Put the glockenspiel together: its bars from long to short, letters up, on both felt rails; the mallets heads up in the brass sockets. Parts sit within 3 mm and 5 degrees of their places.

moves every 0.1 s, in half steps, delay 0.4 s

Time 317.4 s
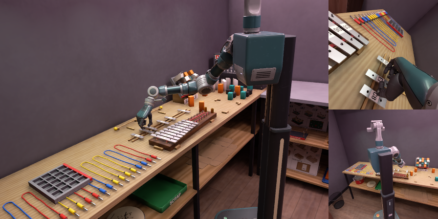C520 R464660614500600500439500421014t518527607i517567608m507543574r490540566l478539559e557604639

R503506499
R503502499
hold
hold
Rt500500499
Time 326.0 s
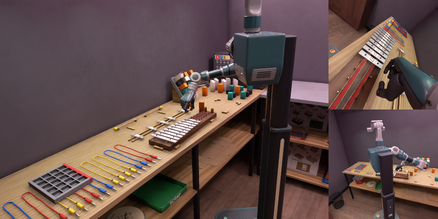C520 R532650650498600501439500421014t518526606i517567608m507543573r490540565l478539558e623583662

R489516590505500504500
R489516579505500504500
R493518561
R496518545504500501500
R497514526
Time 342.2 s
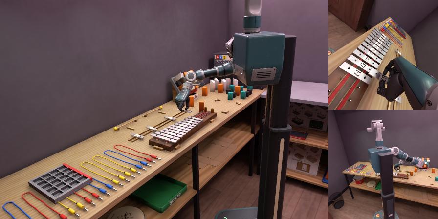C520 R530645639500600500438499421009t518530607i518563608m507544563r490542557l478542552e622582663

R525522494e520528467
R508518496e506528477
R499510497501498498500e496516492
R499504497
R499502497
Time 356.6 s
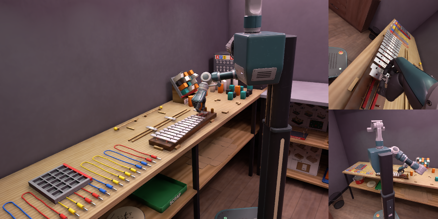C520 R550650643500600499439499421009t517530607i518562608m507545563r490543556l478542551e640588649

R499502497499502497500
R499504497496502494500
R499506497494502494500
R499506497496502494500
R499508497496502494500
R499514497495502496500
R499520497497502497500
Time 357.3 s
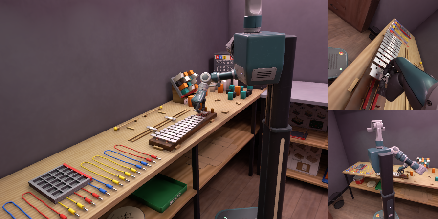C520 R550651643503600497438500421009t517530607i518562608m507545563r490543556l478542551e639588650

R501520498
R499516497
R499512497
hold
R501502498
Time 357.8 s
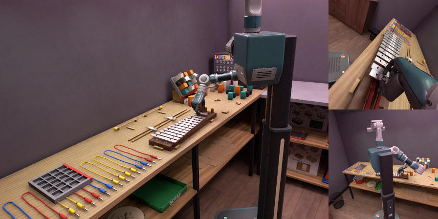C520 R550654643507600493437499422009t517530607i518562608m507545563r490543556l478542551e637590650

hold
hold
hold
hold
Rt501503498i501496498
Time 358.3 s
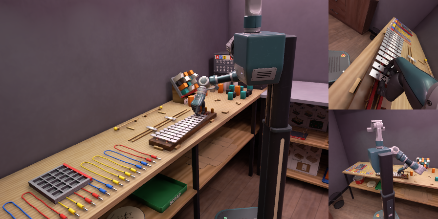C520 R550656643507600494437499422009t517530607i518562608m507545563r490543556l478542551e637590650

R502500501t501500500i500499500
Rt500499500i500501500
Rt499498500i500502500
R499500497t499497500i500503500
hold
Rt500499500
Ri499502500
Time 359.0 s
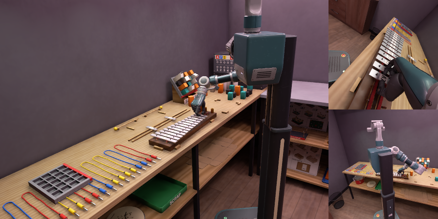C520 R550657643507600494437499422011t518529607i518563608m507545563r490543556l478542551e637590650

hold
R499496497t500499500i499503500
R498490495
R496480494i499503500m500500501
R492470497502500501500i500501500m500499505r500499502l500499501
R482466504t500501500i500499500m500499506r500498506l501498505
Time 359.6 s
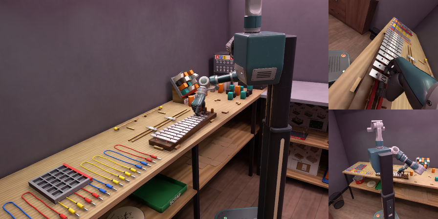C520 R551656643507600494437499422014t517527607i517566608m507545563r490543556l478542551e637590650

R462474512501500503500m500500506r500499504l500498504
R440486519501498503500m500500506r500497504l501499506
R421496525503498503500t500500499m500499505r500498504
R409502529l501499504
R403506529503498503500l500500502
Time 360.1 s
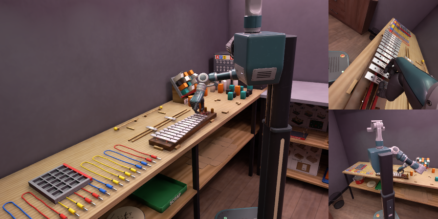C520 R546650644506600495437499422015t517527607i517567608m507544569r490541560l478540555e635589652

R403510529505498504500r500501501l500500501
R404512529504498506500r500501501
R410516527504500506500r500501501
R422518523m500500501
R436518519503498503500r500500501
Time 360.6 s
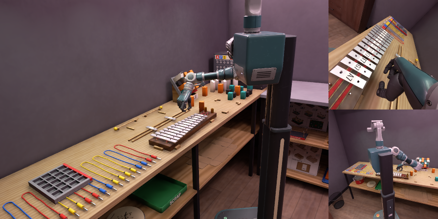C520 R523651652504600497438500421014t517527606i517567608m507543574r490539565l479539559e613592660

R450518514503498503500
R465518509
R482514504501500503500
R493510502
hold
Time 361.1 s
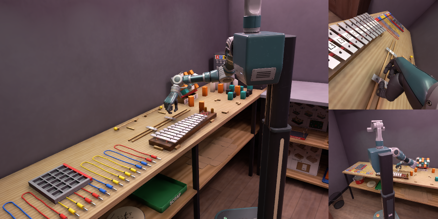C520 R503656659501600500439500421014t517527606i517567608m507543574r490540566l479539560e593595661

hold
hold
hold
hold
hold
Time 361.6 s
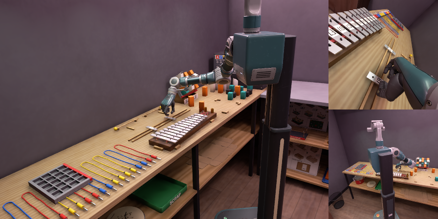C520 R500658660500600500439500421014t517527606i517567608m507543574r490540566l479539560e590596659

hold
hold
hold
R505498498
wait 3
R502502501
R504510501
R508518503502502501500
R508524503
R506522502
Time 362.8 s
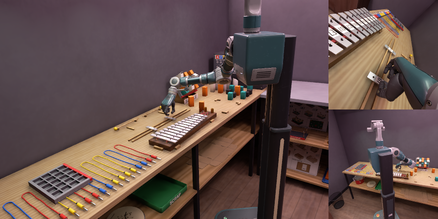C520 R501658660500600500439500421014t517527606i517567608m507543574r490540566l479539560e590596659

R503518499
R503512499
R503506499
hold
hold
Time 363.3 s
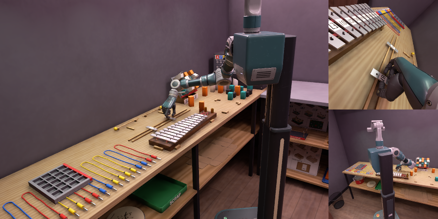C520 R502664661500600501439501421014t517527606i517567608m507543574r490540566l479539560e590598658

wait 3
R501498496t501505500i501495500
hold
R501500496t500504500i501495500
Rt500501500i501495500
Rt500499499i500497498m500500499
Rt500503498i500496497m500500497r500500497l500500498
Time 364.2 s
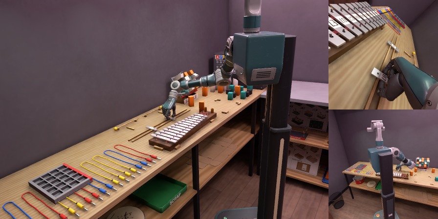C520 R502665661500600501439501421009t518530606i518564608m507543574r490540566l479539560e590598658

Rt501506497i501494497l501500497
R501498498i501494497m500500497r500500497
R501494498t500507497i501492497m500500497r500500497l501501497
R503486499m500500497r500500497
R506474500m500500497r500500497l500500498
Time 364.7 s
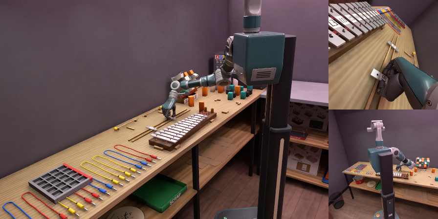C520 R502665661500600501439501421008t518530606i518563608m507543572r490540564l479539558e590598657

R513460498m500500497r500500497l500500498
R530454494
R553452487m500500497r500501498l500501498
R578456483
R594460481
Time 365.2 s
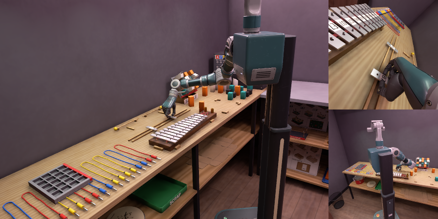C520 R503660661500600501439501421008t518530607i518562609m507543567r491540559l479540554e592597659

R601468479m500501498r499501499l500501499
R602472477498500499500
R604478476
R604482476m500501500r500501499l500500499
R597488478
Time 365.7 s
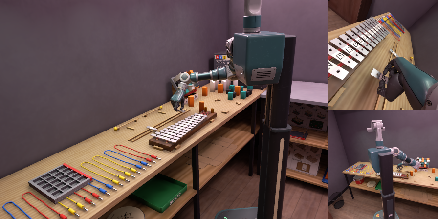C520 R522650657499600501439500421008t518530607i518562609m507544564r490541557l479541552e614590661

R586496480
R569506485
R552514487e538512460
R533518491e519524464
R513518494e506518479
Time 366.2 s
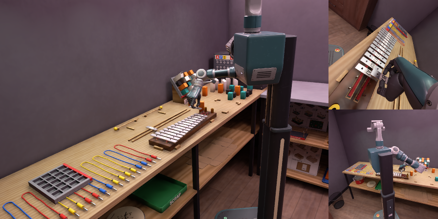C520 R548646651499600500439500421009t518530607i518562609m507545563r490542556l478542551e638587652

R501512498e495508496
R498506499
hold
R499500497
R499500497
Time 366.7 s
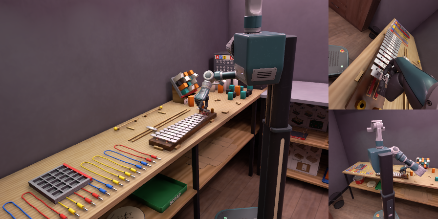C520 R555650649499600500439500421009t518530607i518562609m507545563r490542556l478542551e644590644

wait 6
R499500497
R497500497
hold
hold
hold
R499502497501500498500
R499504497499498497500
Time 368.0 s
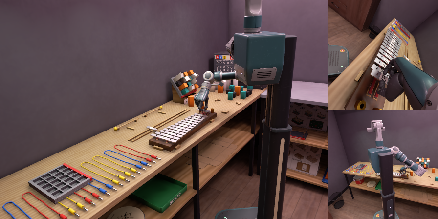C520 R555650649500600500439500421009t518530607i518562609m507545563r490542556l478542551e643590644

R499508497498498495500
R500512500496498494500
R500518500
R499520497
R499520496
R499516497
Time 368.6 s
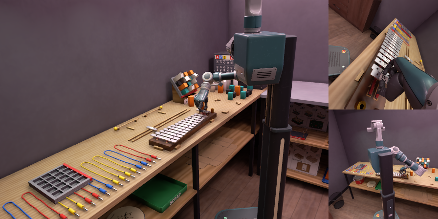C520 R555652649503600498440500420009t518530607i518562609m507545563r490542556l478542551e641590646

R501510498
R501506498
hold
hold
hold
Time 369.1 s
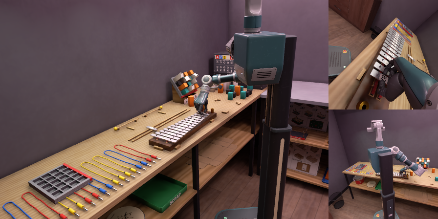C520 R555656649503600498440500420009t518530607i518562609m507545563r490542556l478542551e640592645

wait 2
Rt500503498i501496498
R500502500t501500500i500499500
Rt500499500i500501500
Rt500498500i500502500
Rt499497500i499503500
hold
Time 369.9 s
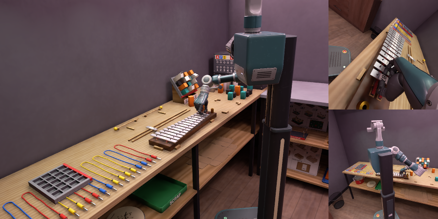C520 R555656649503600497440500420009t518530607i518562608m507545563r490542556l478542551e640592645

R501500498i499504501
R499492496t500499500i499504501
R498482495i499504501
R488470493i500502500m500499503r500499502l500499501
R476466491i500500499m500499507r500497503l501497503
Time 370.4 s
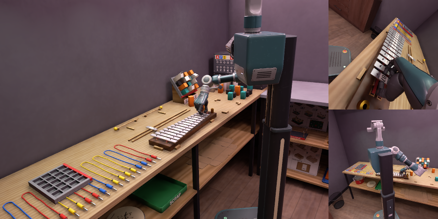C520 R555657650503600498440500420014t517527607i518565608m507545563r490542556l478542551e640592645

R451474482500502500500i500499499m500498507r500499506l501498505
R428486474t500501500m500500506r500500504
R406494466502502501500i500499500m500500504r500499503l500500502
R394498464502502501500m500500503r500500502l500500502
R388500462501504503500r500500502
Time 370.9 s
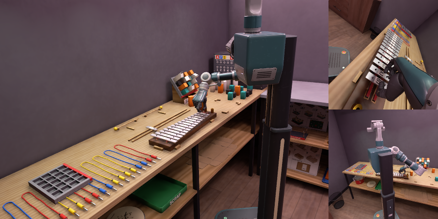C520 R550650648503600498439500421015t518526607i517568608m507543569r490540560l479539554e638591648

R389504460t500500499r500500502
R391506461501504503500r500500502l500500502
R391506461r500500502
R391508461
R392510459501502503500l501500501
